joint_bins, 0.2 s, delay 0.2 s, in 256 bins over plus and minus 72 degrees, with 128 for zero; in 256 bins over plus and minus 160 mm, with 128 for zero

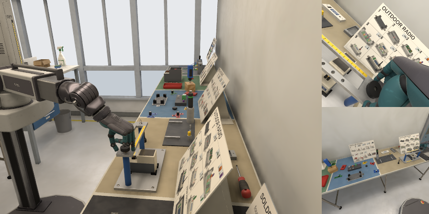R joints 29 91 107 22 -59 -39, 673 -270 168, 1 -2 -100, 100 6 1, 24, tips 15 18 122, 15 78 123, 6 36 85, -9 31 76, -19 32 69. Torso joints 678. Base. Camera 913 -995 587, -14 93 -34, 99 13 -3

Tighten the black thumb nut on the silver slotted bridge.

129 128 144 132 117 111 32 128 133 128 128 124 128 128 128 128 128 128 128 128 128 128 128 128 128 128
